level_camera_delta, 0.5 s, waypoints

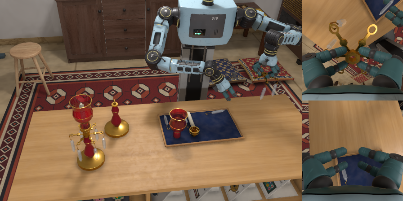R 451 990 1268, 64 75 -16, -2 -20 -98, 22, tips 19 -19 109, 19 19 109, -19 19 109, -19 -19 108. L 597 870 1300, 1 100 -1, -83 1 56, 22, tips 19 19 109, 19 -19 109, -19 -19 109, -19 19 109. Base. Camera 1118, 0 62 78, 100 -1 0

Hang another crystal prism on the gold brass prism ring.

R440567517508478572498t500501500i500499500m500499500r500501500 L500499500500454500485t500493496i500513490m500513491r500488492 B500500500
